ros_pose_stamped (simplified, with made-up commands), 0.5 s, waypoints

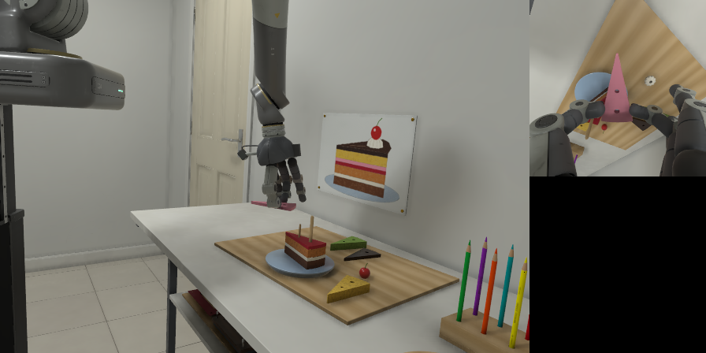R 534 237 147, 16 -5 -99, 42 91 2, 37, tips 0 -32 159, 30 94 176, 0 28 160, -30 102 173. Base. Camera 403 -747 365, 8 99 -15, 100 -8 6
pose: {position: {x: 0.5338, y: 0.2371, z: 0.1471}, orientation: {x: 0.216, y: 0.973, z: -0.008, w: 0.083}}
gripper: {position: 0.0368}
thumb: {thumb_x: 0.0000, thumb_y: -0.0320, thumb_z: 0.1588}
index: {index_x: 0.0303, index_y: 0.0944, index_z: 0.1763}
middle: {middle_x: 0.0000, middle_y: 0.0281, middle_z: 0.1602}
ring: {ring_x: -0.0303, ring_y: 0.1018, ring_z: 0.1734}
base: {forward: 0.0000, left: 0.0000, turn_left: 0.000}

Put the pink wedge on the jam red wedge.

pose: {position: {x: 0.5788, y: 0.1674, z: 0.1740}, orientation: {x: 0.440, y: 0.894, z: -0.032, w: 0.077}}
gripper: {position: 0.0222}
thumb: {thumb_x: 0.0000, thumb_y: -0.0189, thumb_z: 0.1525}
index: {index_x: 0.0303, index_y: 0.0942, index_z: 0.1765}
middle: {middle_x: 0.0000, middle_y: 0.0072, middle_z: 0.1502}
ring: {ring_x: -0.0303, ring_y: 0.0994, ring_z: 0.1748}
base: {forward: -0.0001, left: 0.0000, turn_left: 0.000}
